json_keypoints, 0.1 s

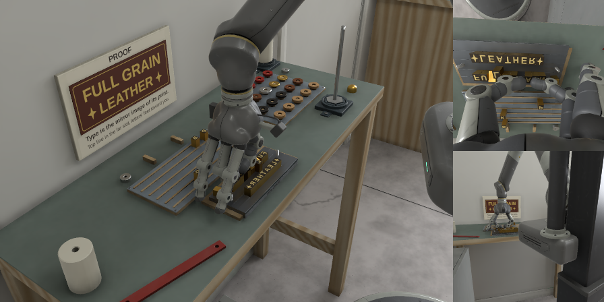R 525 88 38, -1 2 -100, 35 94 2, 7, tips 0 -16 158, 30 107 171, 0 14 160, -30 94 176. Base. Camera 333 833 631, 23 -79 -57, -97 -26 -3
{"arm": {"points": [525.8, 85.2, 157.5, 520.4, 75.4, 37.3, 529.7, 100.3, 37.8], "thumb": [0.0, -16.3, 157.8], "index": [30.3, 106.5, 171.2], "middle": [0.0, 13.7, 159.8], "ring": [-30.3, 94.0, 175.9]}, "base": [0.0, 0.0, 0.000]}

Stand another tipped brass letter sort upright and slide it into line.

{"arm": {"points": [526.1, 85.4, 157.8, 521.8, 78.6, 37.6, 528.8, 97.4, 38.0], "thumb": [0.0, -15.8, 157.3], "index": [30.3, 107.3, 170.7], "middle": [0.0, 11.7, 159.3], "ring": [-30.3, 94.1, 175.8]}, "base": [-0.1, 0.0, 0.000]}
